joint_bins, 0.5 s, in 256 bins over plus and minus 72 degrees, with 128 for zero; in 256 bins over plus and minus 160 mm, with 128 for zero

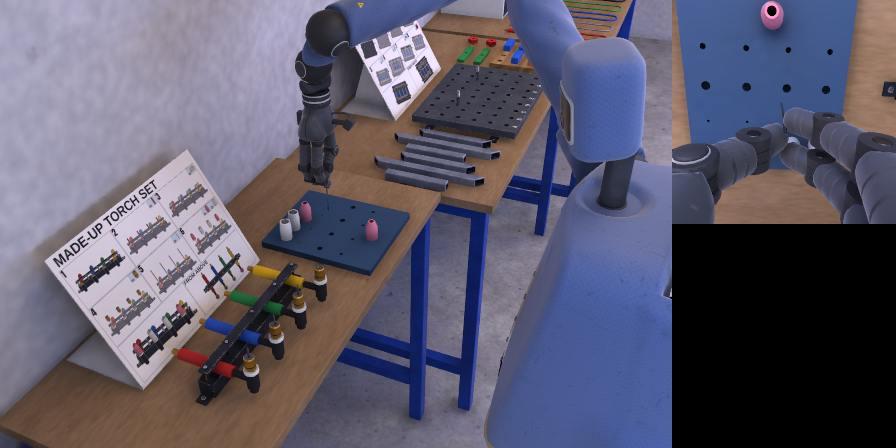R joints 136 34 -123 110 -71 35 68, 696 -180 149, -3 4 -100, -6 100 4, 0, tips 0 -8 176, 15 9 178, -15 8 177. Torso joints 506. Base. Camera -79 963 998, 45 -68 -58, -86 -52 -5

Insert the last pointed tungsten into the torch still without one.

129 119 141 134 131 134 148 0 128 128 128 128 128 128 128 128 128 129 128 128 128
